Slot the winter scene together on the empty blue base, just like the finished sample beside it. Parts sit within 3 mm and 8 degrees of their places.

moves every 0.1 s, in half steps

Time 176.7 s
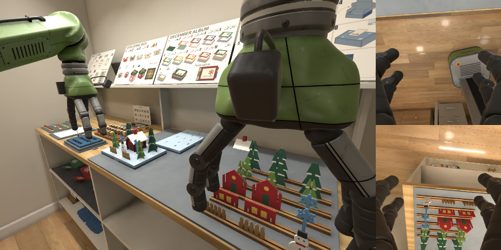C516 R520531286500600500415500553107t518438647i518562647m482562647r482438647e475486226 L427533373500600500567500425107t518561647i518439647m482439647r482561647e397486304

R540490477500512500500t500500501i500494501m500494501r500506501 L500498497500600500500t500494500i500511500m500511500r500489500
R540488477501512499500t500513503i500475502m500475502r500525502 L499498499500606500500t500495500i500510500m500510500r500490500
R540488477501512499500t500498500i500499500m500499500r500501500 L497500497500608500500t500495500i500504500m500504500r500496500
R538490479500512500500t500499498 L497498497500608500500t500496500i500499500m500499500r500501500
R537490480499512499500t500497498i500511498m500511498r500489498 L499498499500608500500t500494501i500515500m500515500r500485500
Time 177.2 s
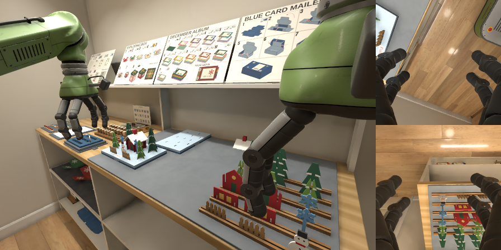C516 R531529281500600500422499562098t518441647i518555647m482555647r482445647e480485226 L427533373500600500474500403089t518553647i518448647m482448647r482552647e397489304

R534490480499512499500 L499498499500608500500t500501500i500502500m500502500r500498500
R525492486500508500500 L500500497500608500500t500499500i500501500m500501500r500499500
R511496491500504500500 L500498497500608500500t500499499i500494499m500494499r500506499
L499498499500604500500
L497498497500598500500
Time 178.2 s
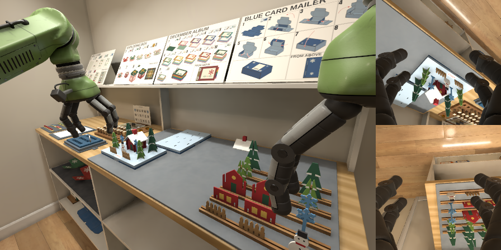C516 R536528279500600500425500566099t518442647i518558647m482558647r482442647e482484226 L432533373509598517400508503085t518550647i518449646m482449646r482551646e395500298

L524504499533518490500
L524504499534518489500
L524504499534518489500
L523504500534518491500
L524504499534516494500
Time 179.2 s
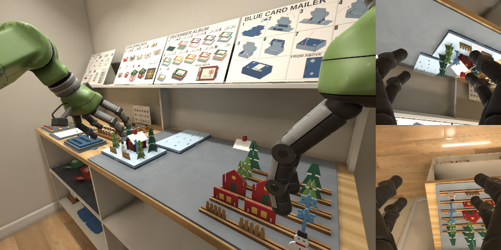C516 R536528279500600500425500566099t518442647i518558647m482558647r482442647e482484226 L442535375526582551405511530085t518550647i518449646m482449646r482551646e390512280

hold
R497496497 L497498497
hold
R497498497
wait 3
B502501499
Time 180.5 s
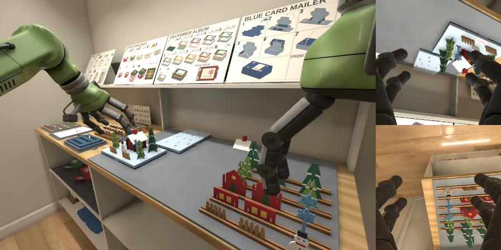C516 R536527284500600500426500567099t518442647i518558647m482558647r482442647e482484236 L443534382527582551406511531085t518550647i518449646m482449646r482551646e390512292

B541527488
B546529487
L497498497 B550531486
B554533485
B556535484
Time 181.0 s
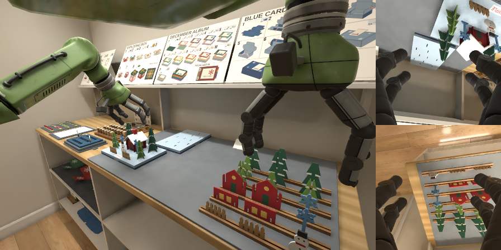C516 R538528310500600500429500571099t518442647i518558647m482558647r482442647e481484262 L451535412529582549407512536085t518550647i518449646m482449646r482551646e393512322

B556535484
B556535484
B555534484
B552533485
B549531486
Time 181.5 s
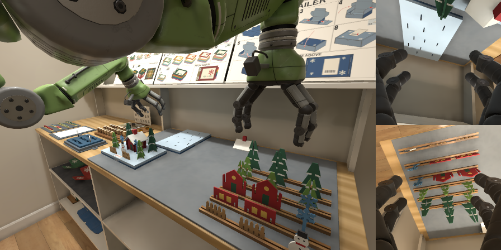C516 R542528338500600500434500575099t518442647i518558647m482558647r482442647e482484292 L461535444532582547410512541085t518550647i518449646m482449646r482551646e398512357

B545528488
B540525489
B533521490
B527517492
B520513495
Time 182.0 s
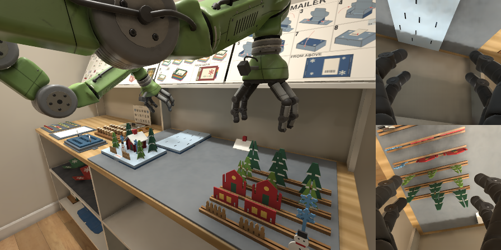C516 R546528356500600500437500577099t518442647i518558647m482558647r482442647e484484312 L469535466534582546411512545085t518550647i518449646m482449646r482551646e402512381

B513508497
R497498494
hold
hold
hold
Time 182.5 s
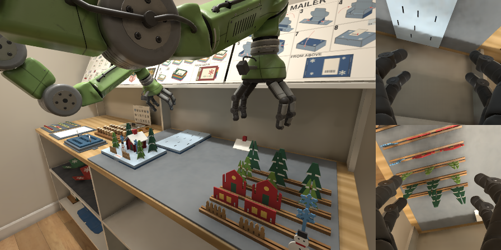C516 R546527358500600500437500578099t518442647i518558647m482558647r482442647e484484316 L470535468534582546412512545085t518550647i518449646m482449646r482551646e403512385

hold
hold
hold
hold
hold
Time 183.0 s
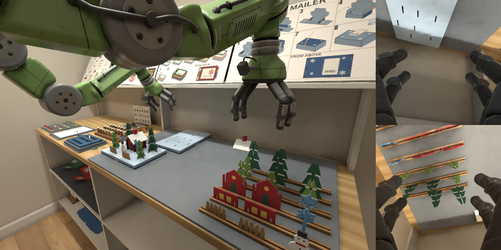C516 R546528359500600500437500578099t518442647i518558647m482558647r482442647e485484316 L470535469534582546412512545085t518550647i518449646m482449646r482551646e403512385

hold
L506512506496486493500
L511530517490474487500
L514536520489470483500
L513536521489470483500
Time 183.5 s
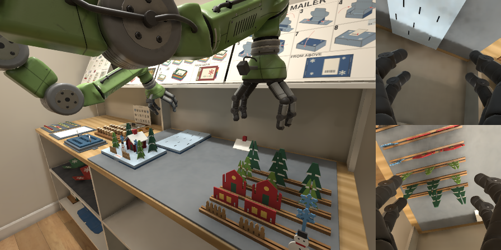C516 R546528358500600500437500578099t518442647i518558647m482558647r482442647e485484316 L472539471533582546408519534085t518550647i518449646m482449646r482551646e404512386

L516540521491476486500
L518546524494484492500
L524560532499492496500
L528572540
L531578542
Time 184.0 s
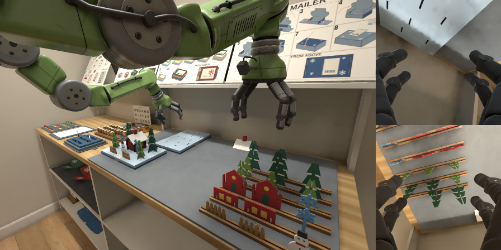C516 R546527358500600500437500578099t518442647i518558647m482558647r482442647e484484316 L478555480533582547406528517085t518550647i518449646m482449646r482551646e409510392

L531576542
L523564531
L511548517
L504538504
L501532499
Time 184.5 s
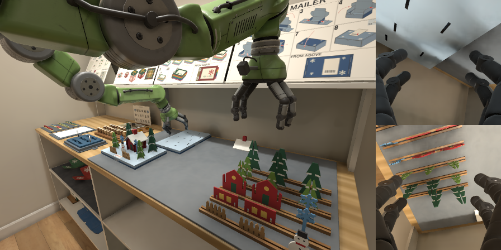C516 R546528359500600500437500578099t518442647i518558647m482558647r482442647e484484316 L484571488533582547406528517085t518550647i518449646m482449646r482551646e415504400

L506524492
L513512487
L520506480
L525500477
L535498467
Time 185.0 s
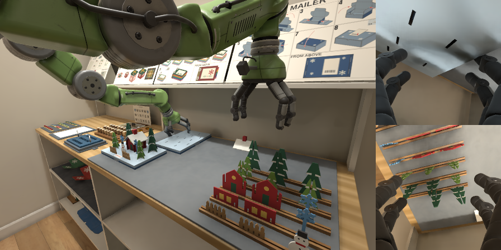C516 R546528359500600500437500578099t518442647i518558647m482558647r482442647e484484316 L488575485533582547406528518091t518556646i518449646m482449646r482551646e417503399

L542498460t501493501
L545498460t501492501
L547498462t501491501
L547498462t501490500
L545498460t501490500
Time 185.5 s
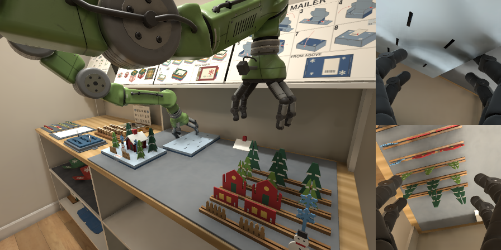C516 R546528358500600500437500578099t518442647i518558647m482558647r482442647e484484316 L499575476533582547406528518088t518554646i518449646m482449646r482551646e423501397

L545498460
L545496460t501491500
L545496460t501492501
L541496465
L523492480
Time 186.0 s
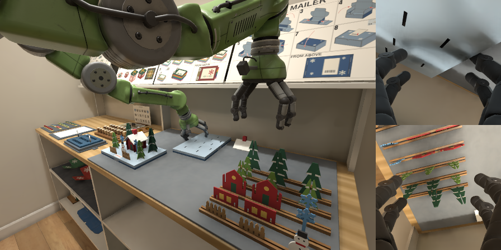C516 R546528359500600500437500578099t518442647i518558647m482558647r482442647e484484316 L510575467533582547406528518084t519549647i518449646m482449646r482551646e431497394

L504488493t500495500
L494470500
L492454497t500497500
L484458482500510506500t500498500
L477472466501522513500t499504500
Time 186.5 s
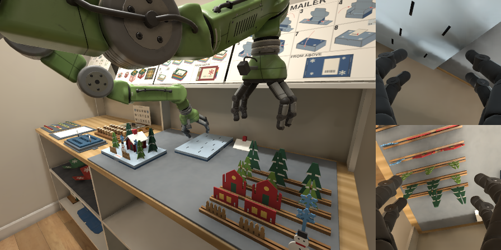C516 R546528358500600500437500578099t518442647i518558647m482558647r482442647e484484316 L510568464533582546406527520079t519545647i518449646m482449646r482551646e427501391

L473482456503530517500t499505499
L470488453503532520500
L470492453503532520500t500502500
L472492452503534517500
L472490452503534517500
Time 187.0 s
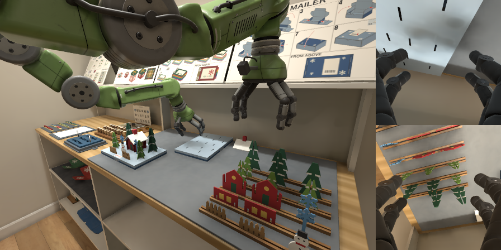C516 R546528358500600500437500578099t518442647i518558647m482558647r482442647e485484316 L504565453532586540411512544085t518550647i518449646m482449646r482551646e419508384

L470490453501534516500
L472492455501534516500
L474492460501530516500
L484494476500518508500
hold
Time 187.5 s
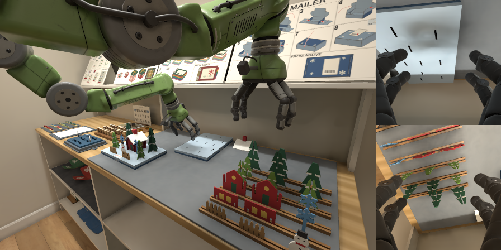C516 R546528358500600500437500578099t518442647i518558647m482558647r482442647e485484316 L497563441531590532427500569085t518550647i518449646m482449646r482551646e413511380

hold
hold
R484510527504498496500t500505500i500498500m500498500r500502500 L477482514
R470522555508496491500t500507500i500495500m500495500r500505500 L453464530
R459532575513494490500 L436452544
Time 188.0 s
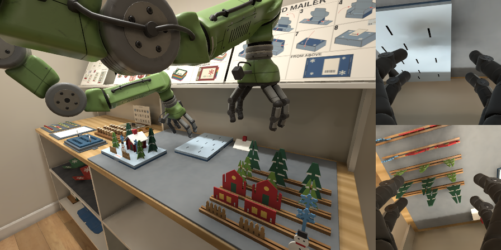C516 R544530364502600503436500577093t518447647i518556647m482556647r482444647e483487317 L493559444531590532427500569085t518550647i518449646m482449646r482551646e410512380

R455536585516492487500t500502500i500495500m500495500r500505500e489524506 L428446552e479506516
R454538589517492486500 L425444555
R455540591517494486500 L427444554
R456538589517494486500i500494500m500494500r500506500 L429440554
R456540589517492486500t500510500i500481499m500481499r500519499 L429442554500500503500
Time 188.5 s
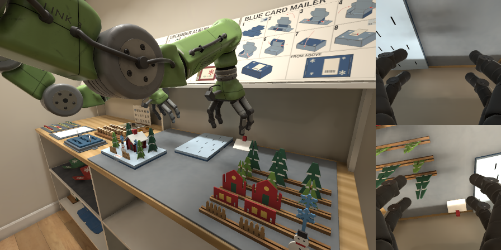C516 R534539386512598515432498573086t518449647i518551647m482551647r482449647e477496320 L476546457531589532428501569085t518550647i518449646m482449646r482551646e405512384

R455540591517492486500t500501500i500501500m500501500r500499500 L428442552
R455540591517494486500i500506500m500506500r500494500 L427442554501498501500
R455538591518494484500 L428442552503490500500
R455540588517492483500 L429444551503480497500
R455540588516492484500 L432444548506472494500
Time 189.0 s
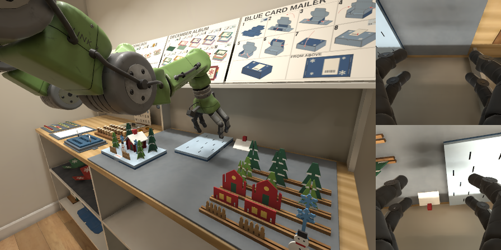C516 R523550410524593529427498568083t518450647i518549647m482549647r482451647e473502325 L457531471530589534425500566085t518550647i518449646m482449646r482551646e401508391

R456540589516494484500 L432444548507468493500
R456538589517494486500 L432446548507466493500
R458538585516492484500 L432444548508464491500
R465532572513494487500 L432444548510464490500
R473524555510496490500 L434446547510466490500
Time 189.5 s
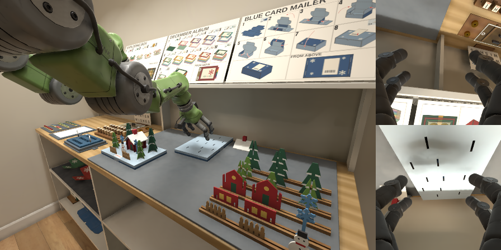C516 R511561436534584542423500563084t518450647i518550647m482550647r482450647e470504335 L436515487523584549407504537085t518550647i518449646m482449646r482551646e397505396

R485512530508496494500 L434444547510468490500
L434446544511468489500
L445452535510472490500
L459462527508480491500
R500500497 L477480514504490496500
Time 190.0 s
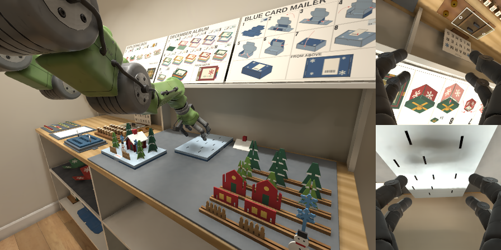C516 R509563440536582545422500562084t518450647i518550647m482550647r482450647e469504337 L421502498517578561401511513085t518550647i518449646m482449646r482551646e394502402

L492492503501496499500
hold
hold
hold
L501498496
R501498496 L501498496
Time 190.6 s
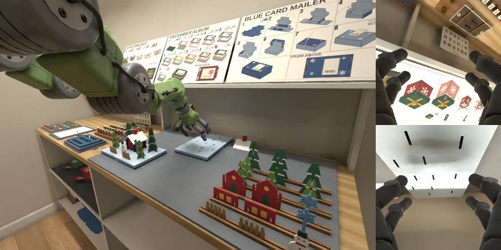C516 R509563440536582545422500562084t518450647i518550647m482550647r482450647e469504337 L419502499516577562401512511085t518550647i518449646m482449646r482551646e394501402

R504498496 L503498494
hold
hold
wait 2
L500500497
Re500506503 L500506497e501508501
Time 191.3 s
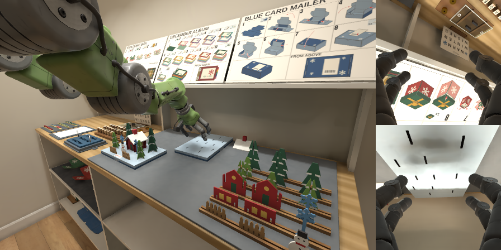C516 R509563440536582545422500562084t518450647i518550647m482550647r482450647e469504337 L420502499516577562401512511085t518550647i518449646m482449646r482551646e394502402

R500498497e500510503 L501510496e501514501
Re500514503 L501514496e501516501
Re500514503 L500516497e501518501
R500496497e500518503 L500520497e501522501
R500496497e500522503 L500522497e501526501
